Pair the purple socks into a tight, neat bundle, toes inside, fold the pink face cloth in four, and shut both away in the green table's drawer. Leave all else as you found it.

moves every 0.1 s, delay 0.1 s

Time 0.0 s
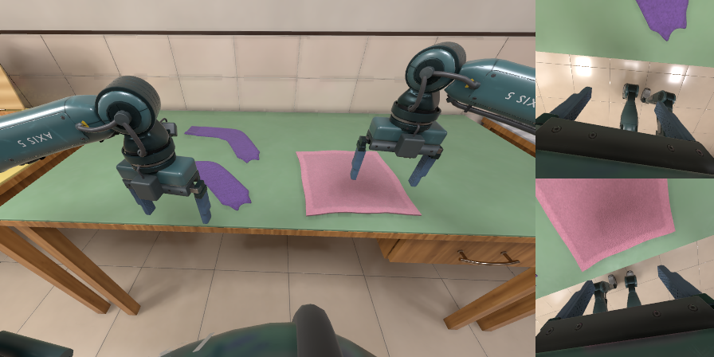C540 R562573335500600500598500482110e611530278 L455580316500600501599501483110e385542293

hold
R500497500 L500497500
R500491500e500491500 L500491500e500491500
R500484500e500484500 L500485500e500484500
R500484500e500483500 L500484500e500483500
R500491500e500489500 L500490500e500489500
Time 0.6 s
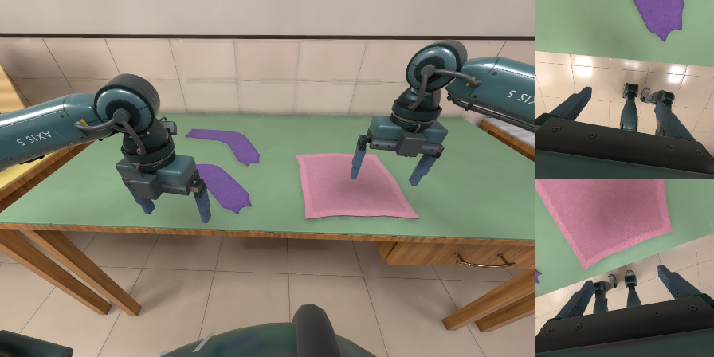C540 R562572335500600500598500482110e611530279 L455580316500600501599501483110e386542293

hold
L500500500
hold
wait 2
B500502499
B501505498
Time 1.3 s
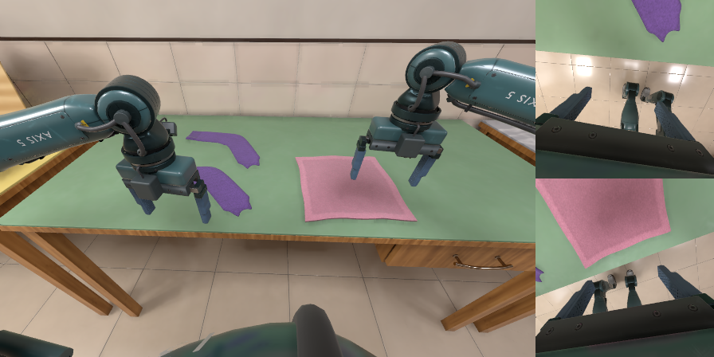C540 R562573335500600500598500482110e611529278 L455580316500600501599501483110e385541293

B502508496
B504511494
B504514492
B505518491
B506521489
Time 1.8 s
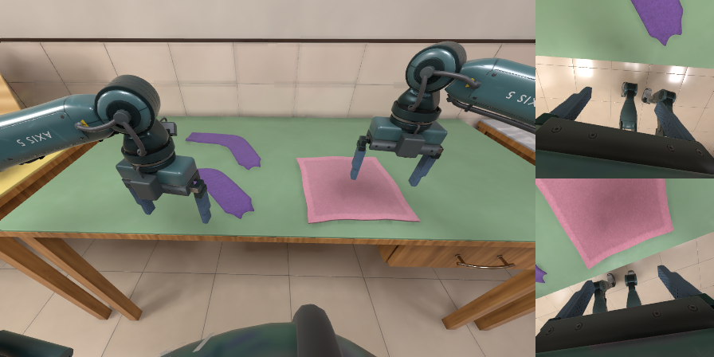C540 R562573335500600500598500482110e610529278 L455580316500600501599501483110e385541293

B507523488
B507525487
B508528485
B509531484
B509533483
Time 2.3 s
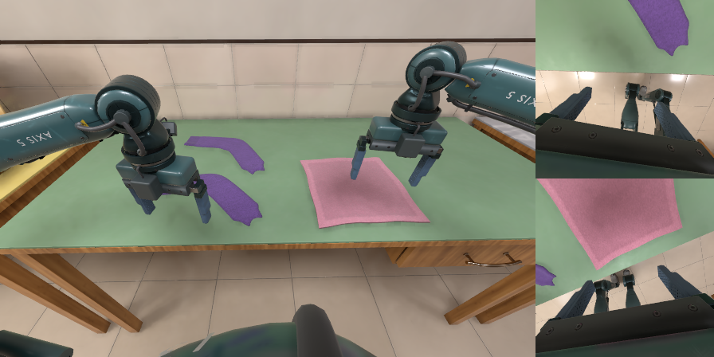C540 R562573335500600500598501482110e611529279 L455580316500600501599501483110e385541293

B509534482
B510536481
B511536481
B511537480
B511539480
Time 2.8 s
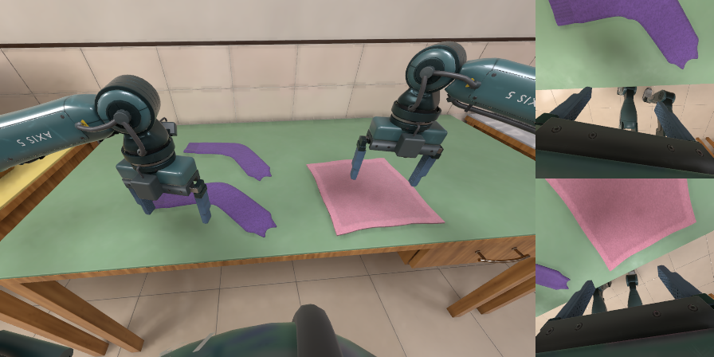C540 R562573335500600500598500482110e611529278 L455580316500600501599501483110e386541293

B511539480
B512539480
B512539479
B511538479
B511537480
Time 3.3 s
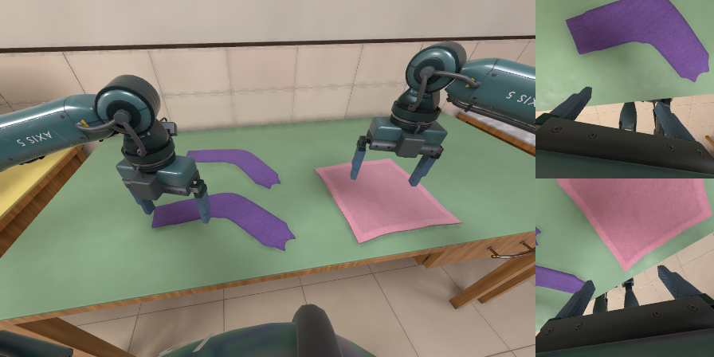C540 R562573335500600500598500482110e611529278 L455580316500600501599501483110e385541293

B510536481
B510536482
B510534483
B510532483
B509530484
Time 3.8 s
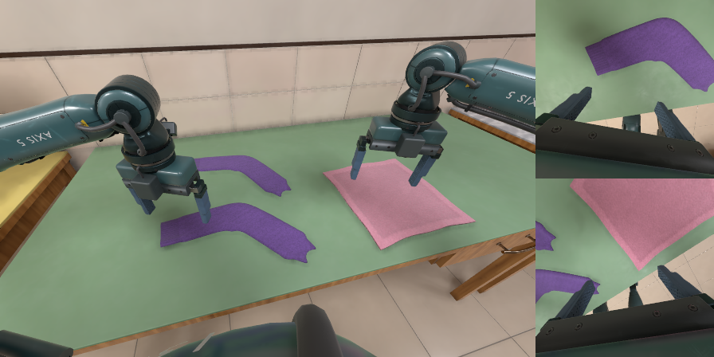C540 R562573335500600500598500482110e611529278 L455580316500600501599500483110e386541293

B508528485
B507526487
B506523488
B505520489
B505517491
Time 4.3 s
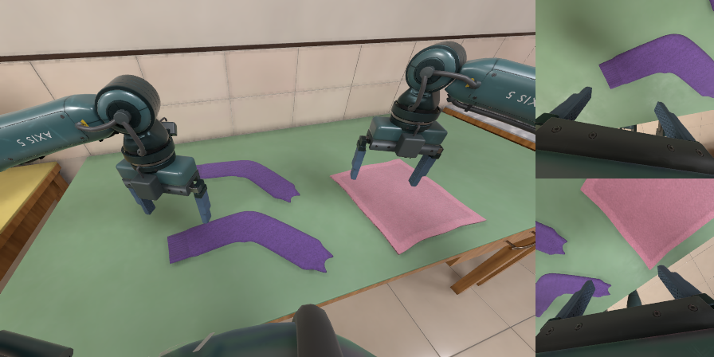C540 R562573335500600500598500482110e611529278 L455580316500600501599500483110e386541293

B504514493
B503511494
B502508496
hold
hold
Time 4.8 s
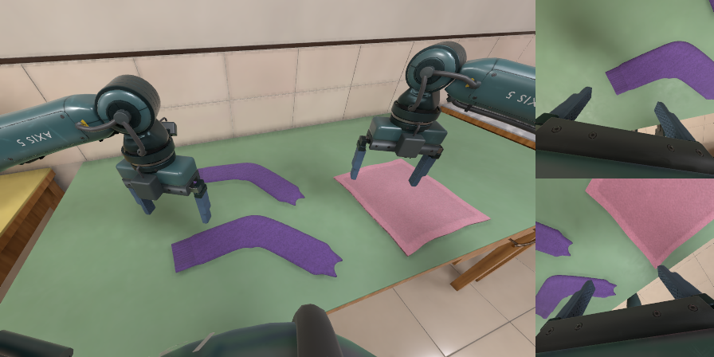C540 R562573335500600500598500482110e611529278 L455580316500600501599500483110e386541293

hold
hold
hold
R488509507500506500487 L495506522500497500487
R475517514500511500474 L490513545500494500474
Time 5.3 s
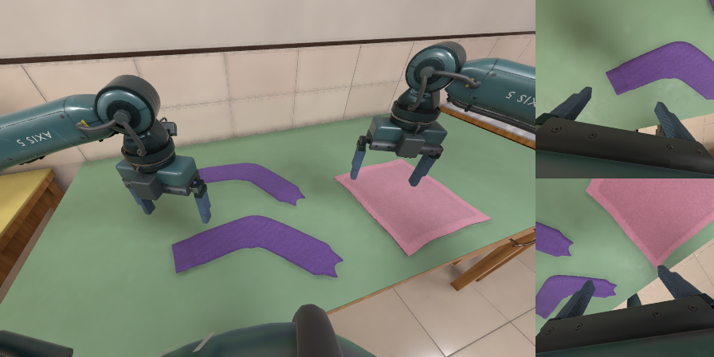C540 R562573335500600500598500482110e611529278 L455580316500600501599501483110e386541293

R469522518500513500500 L487517555500492500500
R470521517500514500470 L488516555501492500475
R471520516500514500500 L488515553501493500500
R470520517500513500475 L488515554501493500480
R470521517500513500500 L488516555501492500500
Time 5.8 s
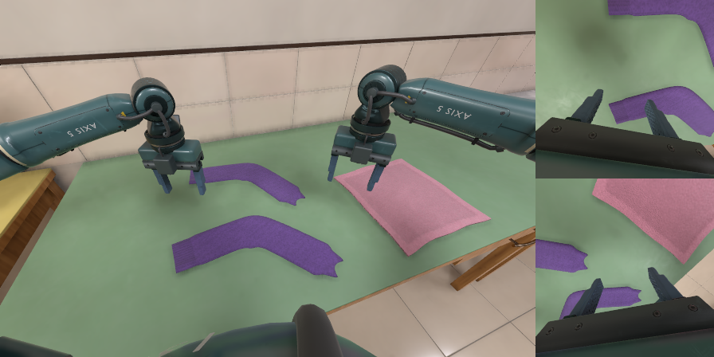C540 R547583343500600500591500459074e598533289 L448588342500600500600500496071e390545298

R471521517501513500480 L488516554501493500483
R471520517501513500500 L488515554502493500500
R471520516500513500483 L488515554502492500483
R471519516500513500500 L488515554501492500500
R473519515501512500500 L489514550501493500500
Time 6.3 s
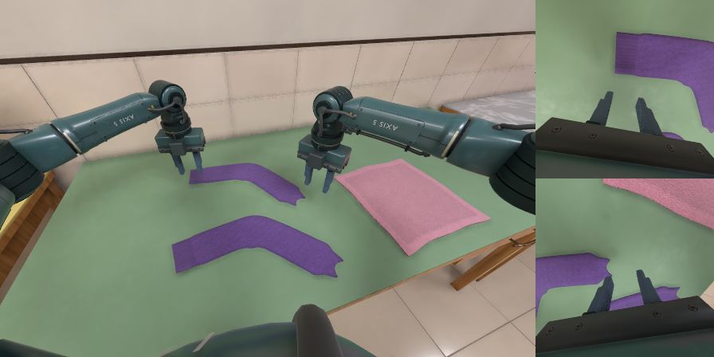C540 R531594352500600499578500437036e581539297 L441596371500600501599500510036e402548307

R483512510501508500500 L493509532
R494504504 L497503513
hold
hold
R498510504500498500500 L495510501502499501500
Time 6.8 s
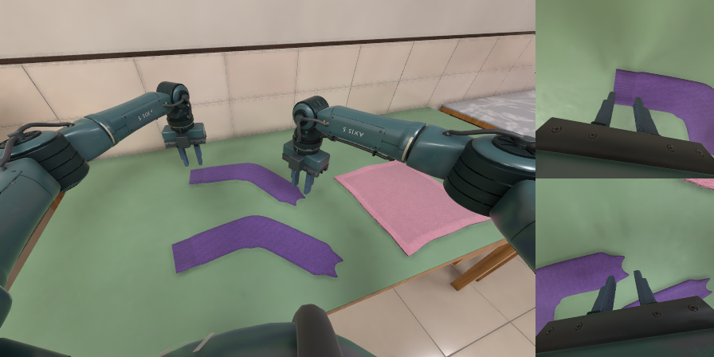C540 R523600357500600500570500428032e571542299 L438600385500600502599500516032e413548314

R497521507500496500500 L490521502502498501500
R496524507500496500500 L488524503502498500500
R497520506500497500500 L491520503502499500500
R498515504 L495515501
R499511501500499500500 L498512500
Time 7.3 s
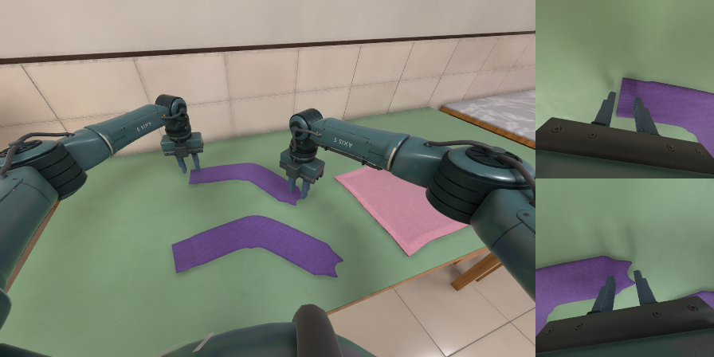C540 R522608359500600500573500432032e567546300 L434608386499600505598500519032e411552312

R500509500 L499509500
R500508500 L500508500
R500505500 L500505500
hold
hold
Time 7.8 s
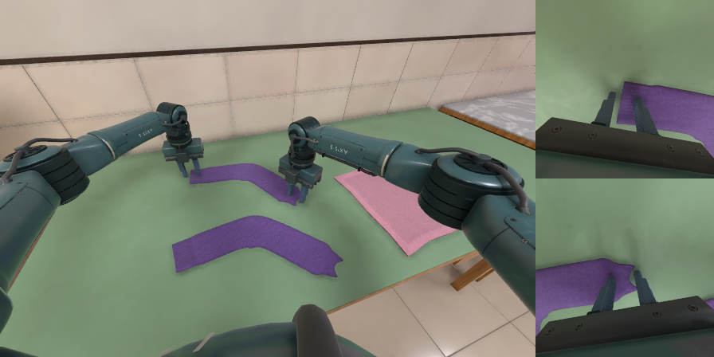C540 R522612360500600500574500433032e566549300 L433612387499600506598500519032e411554312

R499504501500500500491 L502505500500500500494
R498504502499500500490 L503504500500500500487
R498503502499500499490 L503504500
R498503502499500499490 L502504501499499501490
R498503502 L503504501
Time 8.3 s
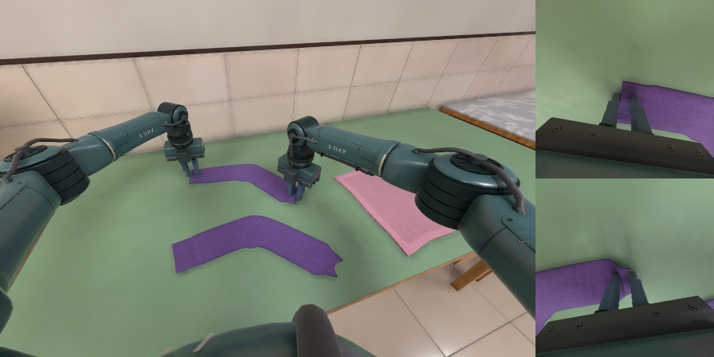C540 R521612361500600501574501433016e564549300 L434612387500600506598499519019e412554312

R498503502499500500495 L503503500500500501497
R498503502 L504503501
R498503502500500499495 L504503501499500500495
R497502503 L505503501
R497502503 L504503500
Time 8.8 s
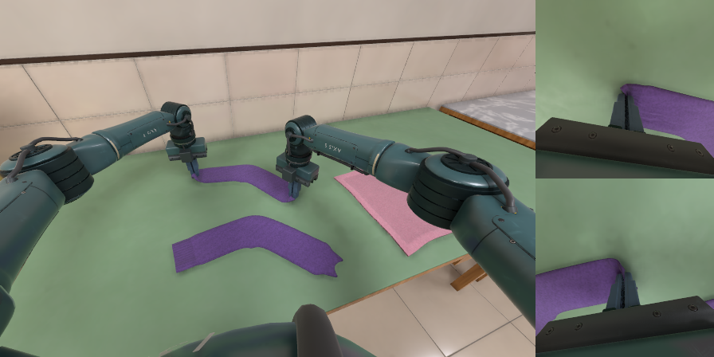C540 R520612362500600500574500433003e561549300 L436612387499600506598500519003e413553313

hold
hold
hold
R500501500 L501501500
R501492498 L501493499
R501482497 L501483497
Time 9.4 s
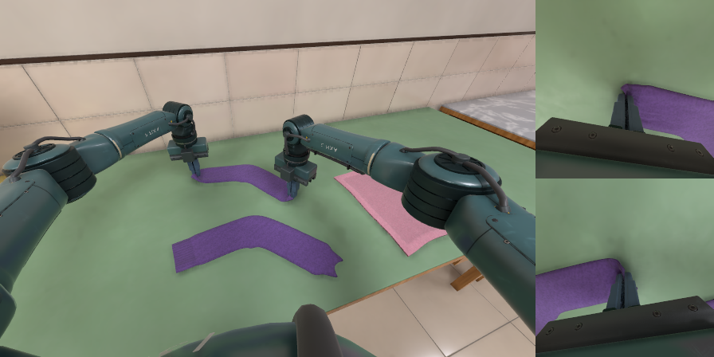C540 R519612363500600500574500433002e560549300 L437612387499600505598500519002e414553313

R501476496 L500475496
R500476496 L500475496
R501477496 L500476496500500500500
R501478497 L501478497
R500486498 L501486498
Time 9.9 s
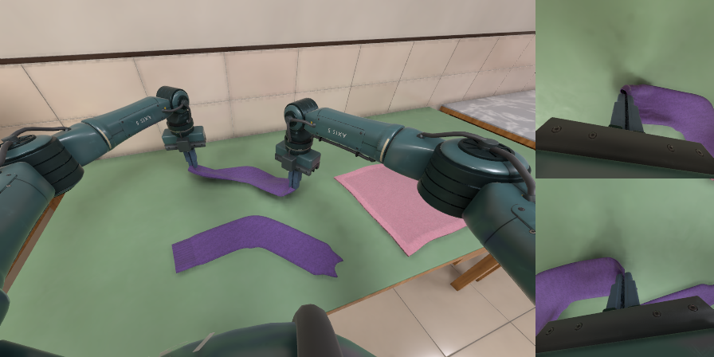C540 R519601361500600500574500433002e564543300 L437601385499600505598500519002e411549312

hold
hold
hold
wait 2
R506492490500497500500 L504493483499496500500
R511484480500494500500 L508485465499493500500
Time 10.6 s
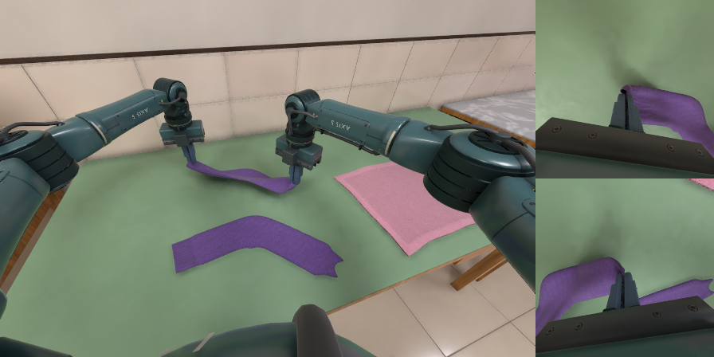C540 R519597360500600500574500433002e564541300 L437597384499600505598500519002e410547312

R514480476500493501500 L509480457498492500500e473492485
R513482476499493500500 L510481457497491499500
R513483477499493500500 L510482458497491499500
R513482477499493500500 L509482458497492499500
R514484476499494500500 L510483457498493499500
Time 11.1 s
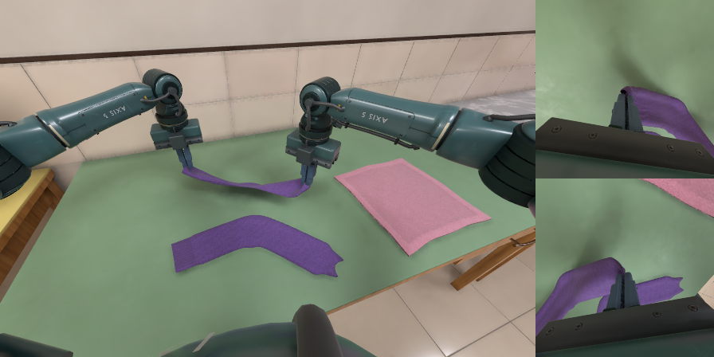C540 R526588348500600500582500443002e581535297 L443588364499600503594500533002e397544304

R514488476500495500500e525491489 L510487456498494499500
R513494474500497500500e525493488 L510493456498496500500
R511500473 L509499456499498500500
R508507472 L506507458
R504512470 L502512462
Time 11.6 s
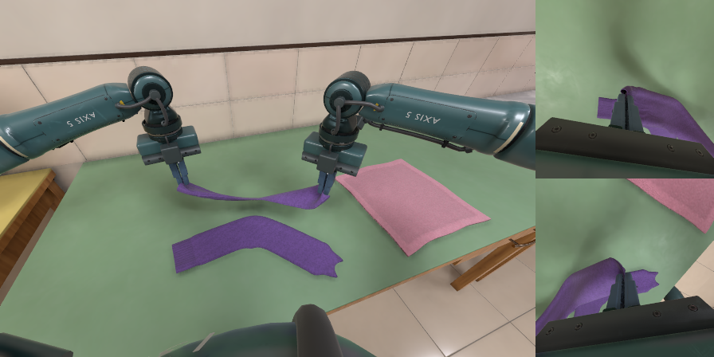C540 R533583335500600501586500449002e594533291 L448583341500600501591500541002e389543297

R500516469 L499516466
R499519470 L498518469
R498521472 L498521472
R498521475 L498522475
R499523478 L499523478
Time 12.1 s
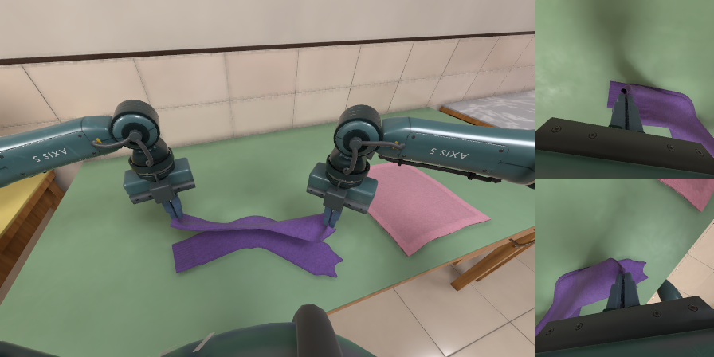C540 R533592319500600500586500449002e601537287 L448592323500600501591500542002e382546289

R499524482 L499524481
R499523486 L499523486
R499521490500499500500 L499521490
R499520493 L500519493
R500518495500500500510 L500518495499499499510
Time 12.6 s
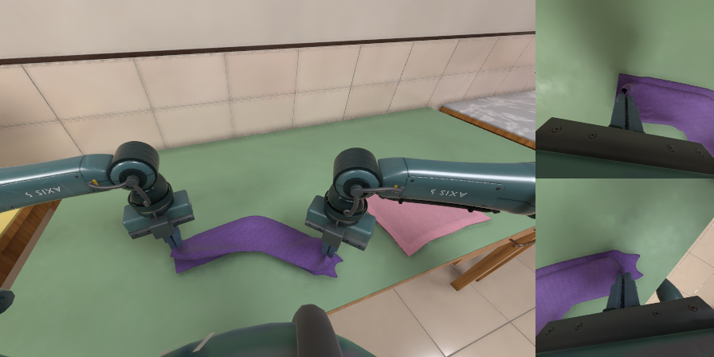C540 R533605309500600500586500449002e603543286 L448605314500600501591500541002e379549284

R502511497500500500507 L498511497499499499507
R503503498500500500510 L496503498500500500516
R504500497 L496499498
R504499497500500500514 L496499498500500500526
R504499498 L495499498
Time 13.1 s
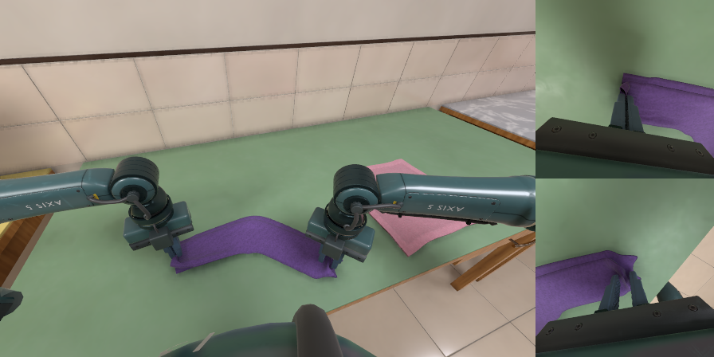C540 R534610307501600500586500449018e605546285 L447609312500600500591500542002e378550282

R503499498 L496499498
R502499499 L498500499
hold
hold
hold
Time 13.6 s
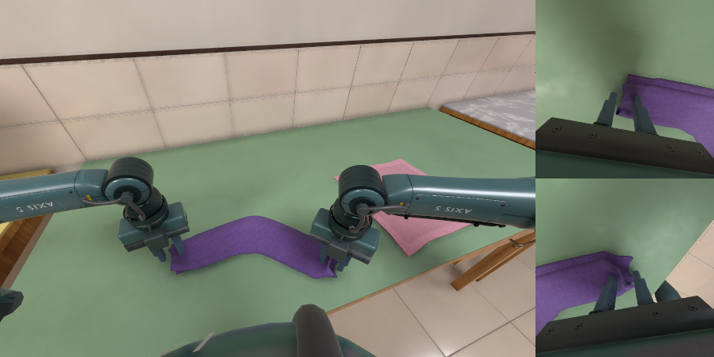C540 R535609307500600500586500449028e606545283 L445609311500600500591500542028e377549280

R500486500 L500486500
R501472500e503483499 L501472500
R504467501500502500500 L504467500500502501500
R509470501500505500500 L512471499500504501504
R521477503500512500500 L530481498500509501500
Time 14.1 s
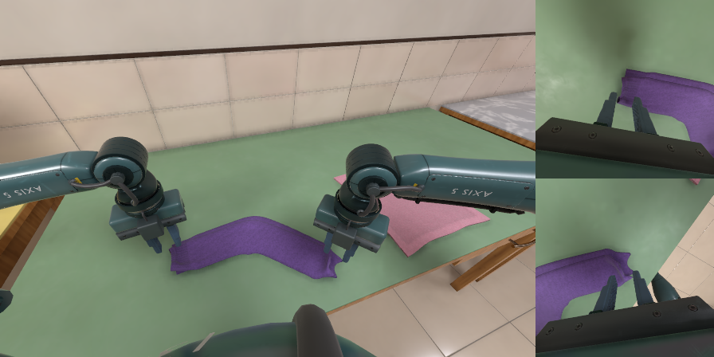C540 R537598307500600500585500447028e607540283 L446599311500600500592500540028e377547281

R532484505499518500500 L548490497500515502500e536503549
R538489506499521500500 L556497497500517503500
R539492506500522500500 L557500497500517503506
R539493505500523500500 L557501496500518502500
R539493505500523500503e518494474 L557501496501518502500
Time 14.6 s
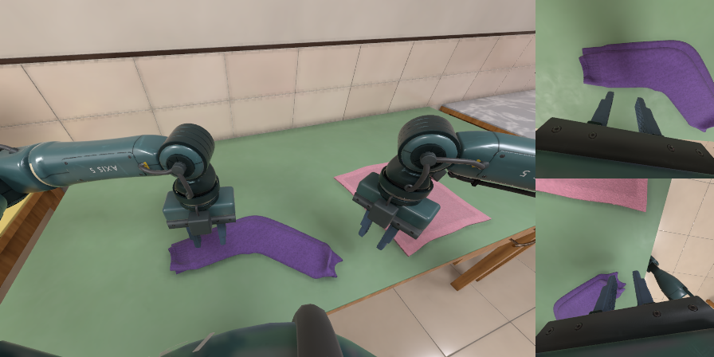C540 R555590309500600500561500421028e618536272 L473594310495600501599504513038e398548304

R539493506500522499500 L557501497501518502500
R539493506500522499500 L557500497500518502507e565492522
R539493505500522500500 L557500497500518502500e562487516
R539493505500522500500 L557501496500518502500
R539493506500522499500 L558502496500518502500
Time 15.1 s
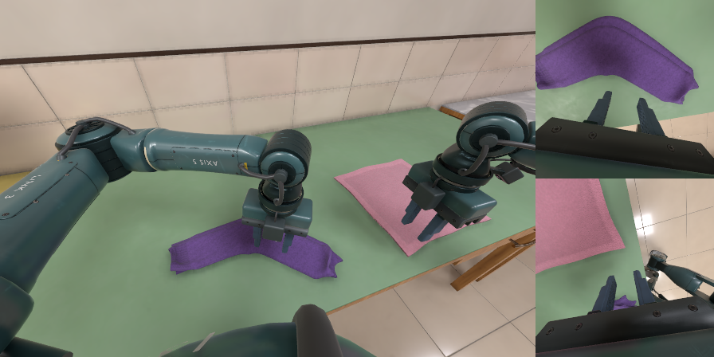C540 R576586312500600500523500403031e626534259 L504594309491600503597510480045e432546319

R539492506500522499503 L557500497501517502507
R539493505500522500500 L557501497501518501500
R536494505500520500500 L553501497500517501500
R522496504500513499500 L534501499500510501500
L512500500
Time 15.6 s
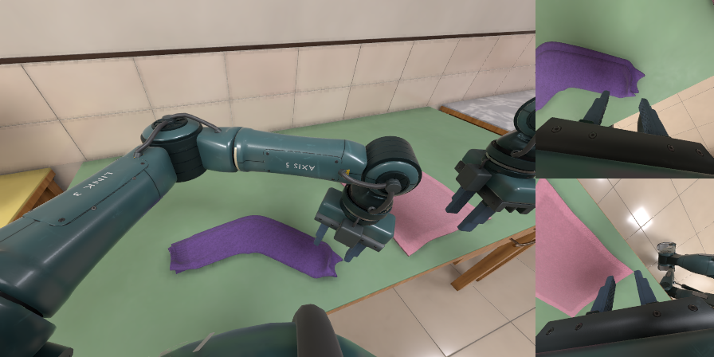C540 R596582315499600500484499401034e630535250 L533595307487599507586514451052e465544318

hold
L499500501500500499500
L500502501
L501512501
R500500500 L502522502
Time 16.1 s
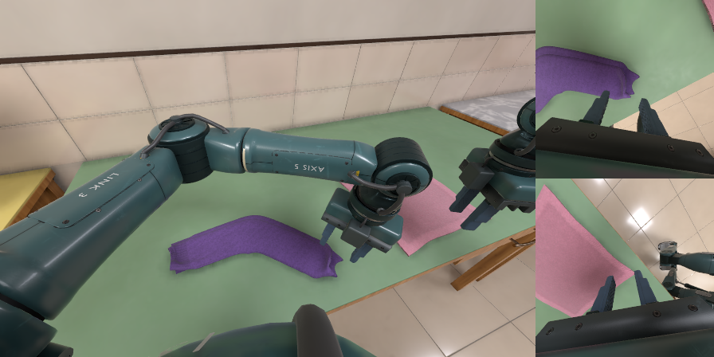C540 R596582315500600500483500402034e630535249 L535595307488599507585514450052e468544317

L503528502
L504527501
L502522501
L501515501
L500511500
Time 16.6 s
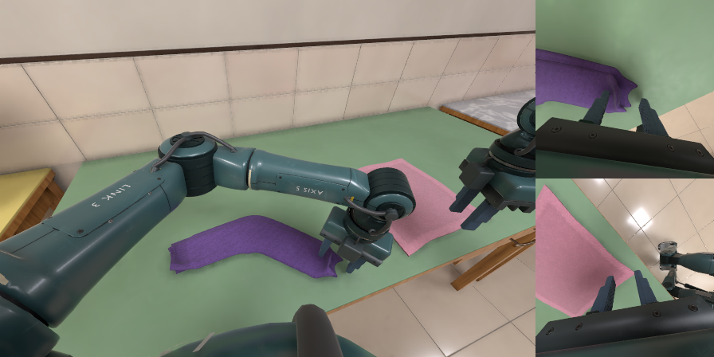C540 R596582315500600500483500401034e630535249 L536608308488599507585514450052e469550316

L500510500
L500506500
L500502500500500500489
L498501501501500501500
L496501503501500502479
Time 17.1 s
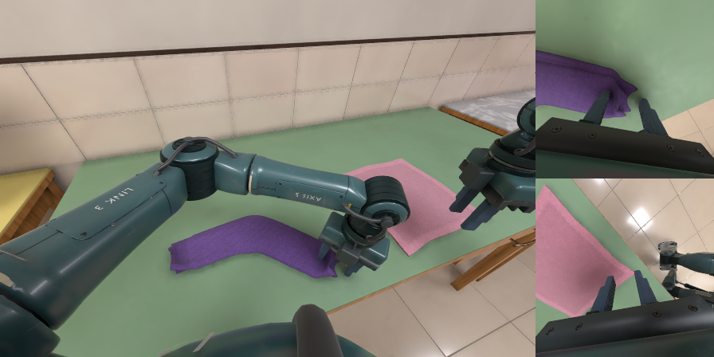C540 R596582315500600500483500401034e630535249 L536612308488599507585514450048e469552316

L495500504501500503500
L495500504502500503486
L495500503502500502500
L496500502502500502490
L495500503501500503490
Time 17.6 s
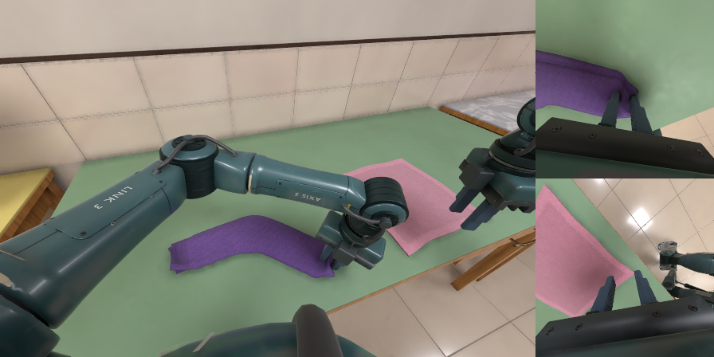C540 R596582315500600500483500401034e630535249 L533612310484598510585519450016e469551316

L495500503501500503494
L495500503501500502495
L496501502502500502500
hold
hold
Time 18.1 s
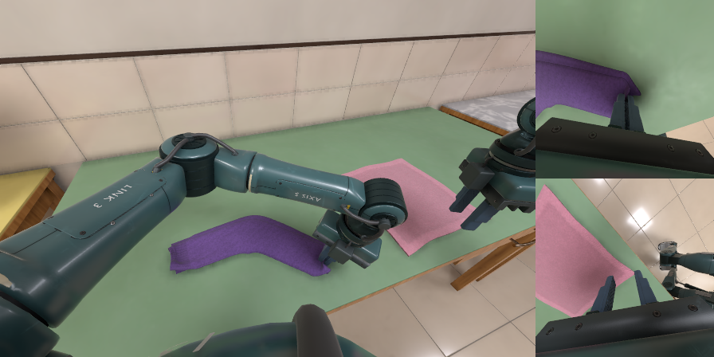C540 R596582315500600500483500401034e630535249 L531612311479597512584524451003e469550316

hold
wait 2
L494491504498500497500
L489482507496501494500
L485479510494501491500
L484483510493500489500
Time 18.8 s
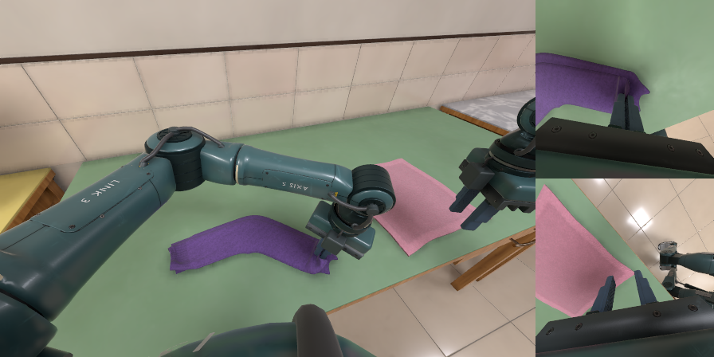C540 R596582315500600500483500401034e630535249 L528607313485599509584517449003e464549318

L482487512492500487500
L481491512491500486500
L481494513491500485500
L481497512490501484500
L481500512489501483500
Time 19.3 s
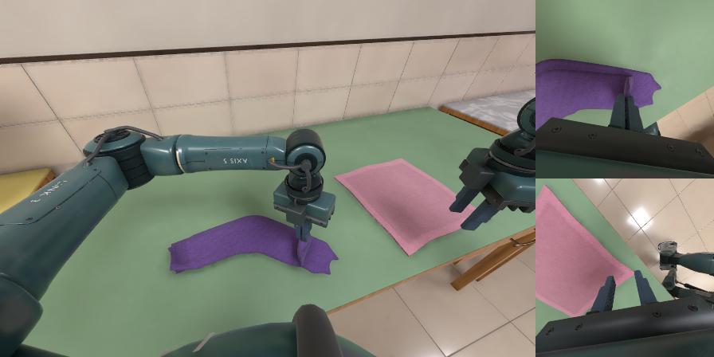C540 R596582315500600500483500401034e630535249 L518601319512599493585487449003e440551320

L481503513489501483500
L481506513489500483500
L482509512489500484500
L483513511490500485500
L485514509492501487506
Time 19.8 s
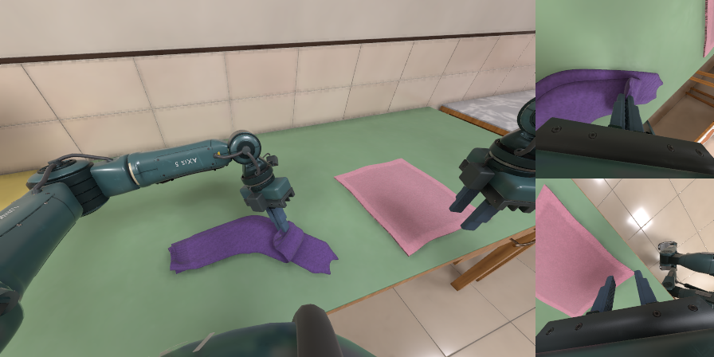C540 R596582315500600500483500401034e630535249 L507604326541587474574451454003e417561313

L491508506495501492500
L496501503498500497514
L499498501
L498498501500500501511
L498497501
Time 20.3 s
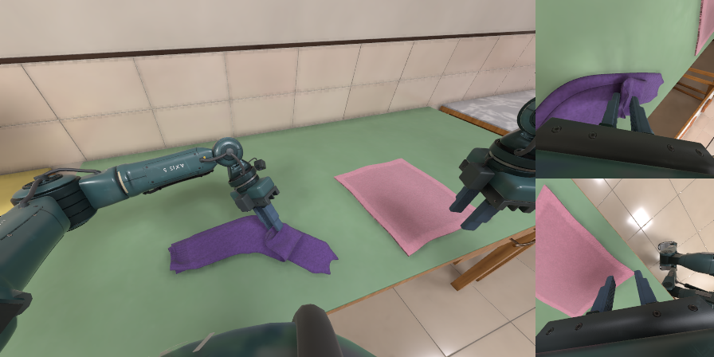C540 R596582315500600500483500401034e630535249 L504607328550581468568441457023e411565309

L498497501
hold
hold
hold
L494489504503500504500
L489479507507500510504
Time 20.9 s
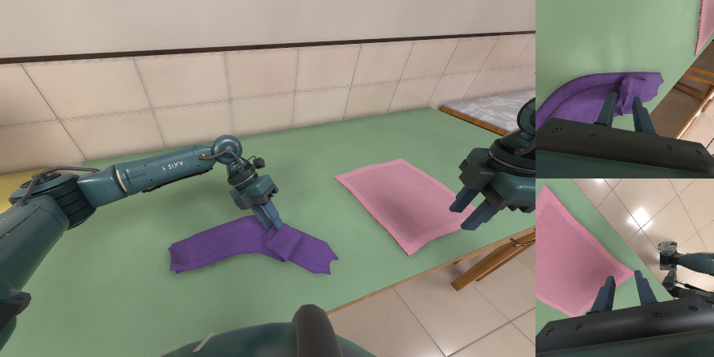C540 R596582315500600500483500401034e630535249 L503606328549581468569441457028e411565309

L495476503511500517500
L507481494514500522508
L519486486516500525500
L526490481516500525506
L529492480516500525500
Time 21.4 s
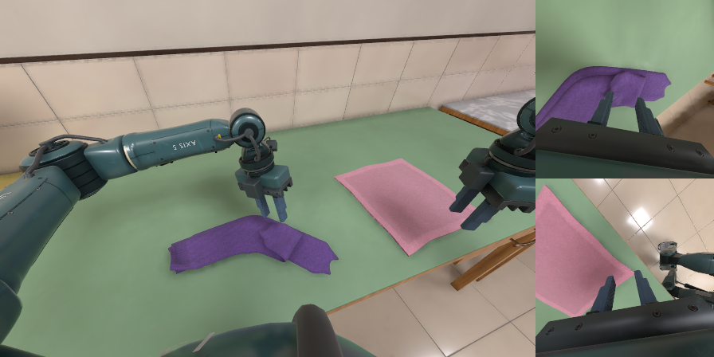C540 R596582315500600500483500401034e630535249 L505595327520597487582476448039e422552316

L527492481515499523500
L517494488510499514500
L506498496503500505500
hold
hold
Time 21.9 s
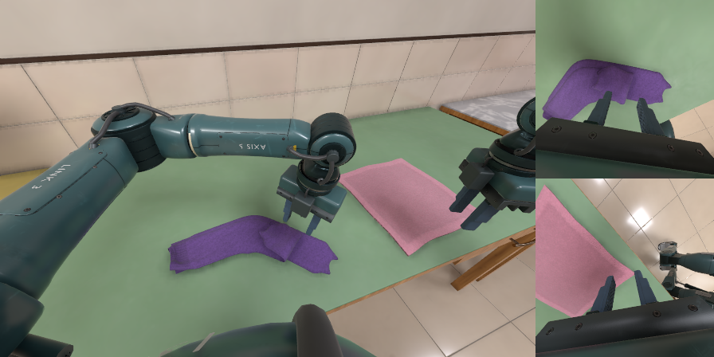C540 R596582315500600500483500401034e630535249 L515592320488599508584515448045e448542321

L513509493498500497497
L525518486497499495493
L529522483496499494500
L529521484496499494500
L525521487497499495500
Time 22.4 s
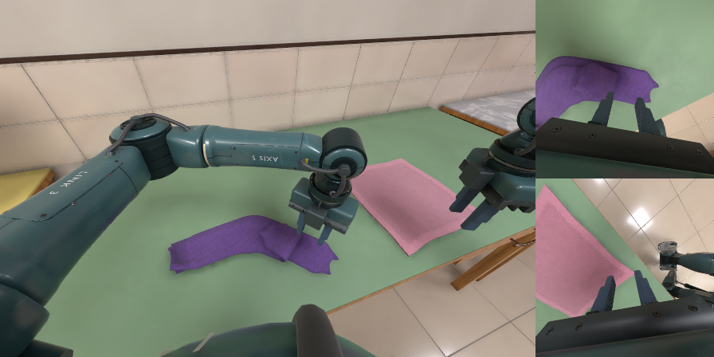C540 R596582315500600500483500401034e630535249 L524598315494600504585507448038e453546320

L519520490498499496497
L511518494499500497500
L505516497
L502515499
L500514499
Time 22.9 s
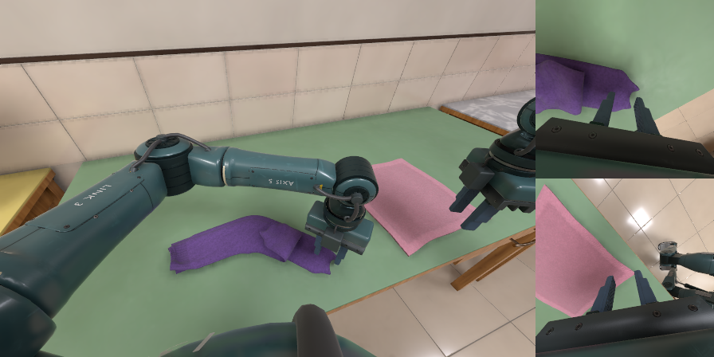C540 R596582315500600500483500401034e630535249 L533609311500600500586500449035e459553318

L500509500
L500503501500500500492
L498501501
L496501502500500500490
L496501502500500500490
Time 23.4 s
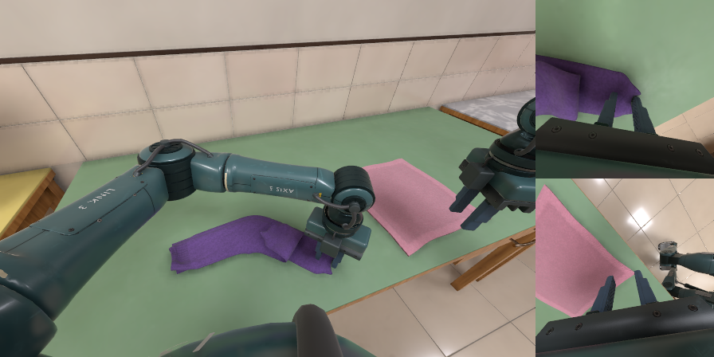C540 R596582315500600500483500401034e630535249 L532612311500600500586501449026e458555318

L496501502500500500490
L495501503
L495501503499500500495
L495501503499500500495
L496501502
